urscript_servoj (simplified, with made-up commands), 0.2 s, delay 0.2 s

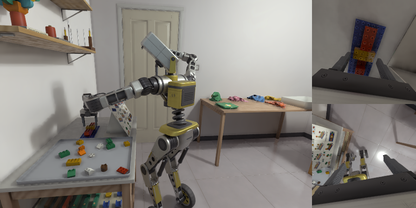R joints 148 46 -112 104 -47 103 -125, 345 -205 429, 0 0 -100, 0 -100 0, 110. L joints 43 66 -46 86 -107 87 -20, 437 443 63, 1 -1 -100, -53 -85 0, 76. Torso joints 384. Base. Camera -688 777 503, 72 -64 -25, -66 -75 1
right: servoj([2.5857, 0.8022, -1.9520, 1.8097, -0.8258, 1.7920, -2.1859])
right: rq_move(0)
left: servoj([0.7433, 1.1594, -0.8084, 1.4941, -1.8616, 1.5139, -0.3416])
left: rq_move(78)
set_torso([0.384])
set_base([0.000, 0.000, 0.0000])

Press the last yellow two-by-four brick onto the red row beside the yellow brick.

right: servoj([2.5849, 0.8031, -1.9524, 1.8103, -0.8266, 1.7915, -2.1863])
left: servoj([0.5724, 1.4440, -0.7787, 1.6681, -1.6945, 1.3678, -0.3727])
left: rq_move(69)
